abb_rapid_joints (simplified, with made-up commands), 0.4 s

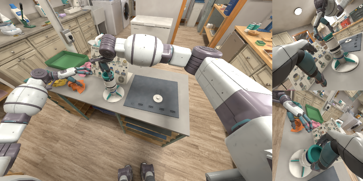R joints 92 21 -82 102 53 -74 52, 674 145 253, -5 -3 -100, 86 50 -6, 80, tips 21 6 153, 34 106 155, 9 106 154. L joints 40 46 -14 79 117 -69 -75, 717 345 175, 22 -55 -80, -31 74 -60, 119, tips 21 14 152, 30 -130 154, 6 -130 154. Torso joints 532. Base. Head -6 52. Camera 149 -8 701, 61 -7 -79, -11 -99 0
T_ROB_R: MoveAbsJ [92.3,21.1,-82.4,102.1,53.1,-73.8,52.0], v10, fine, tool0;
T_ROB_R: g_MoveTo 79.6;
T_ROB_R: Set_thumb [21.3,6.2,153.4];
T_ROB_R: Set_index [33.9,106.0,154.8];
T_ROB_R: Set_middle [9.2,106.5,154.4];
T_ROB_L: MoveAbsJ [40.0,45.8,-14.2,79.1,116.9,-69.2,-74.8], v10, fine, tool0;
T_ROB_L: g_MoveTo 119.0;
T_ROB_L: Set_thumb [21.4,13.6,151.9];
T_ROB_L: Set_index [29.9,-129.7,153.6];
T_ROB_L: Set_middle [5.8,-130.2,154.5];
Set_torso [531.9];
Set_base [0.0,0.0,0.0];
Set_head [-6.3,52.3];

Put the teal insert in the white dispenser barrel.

T_ROB_R: MoveAbsJ [92.1,20.5,-82.7,101.3,53.8,-74.4,51.6], v20, fine, tool0;
T_ROB_R: g_MoveTo 64.9;
T_ROB_R: Set_thumb [22.5,32.2,152.3];
T_ROB_R: Set_index [32.7,93.0,154.5];
T_ROB_R: Set_middle [9.0,93.2,152.3];
T_ROB_L: Set_thumb [21.4,13.5,151.9];
T_ROB_L: Set_index [29.9,-129.6,153.6];
T_ROB_L: Set_middle [5.8,-130.1,154.5];
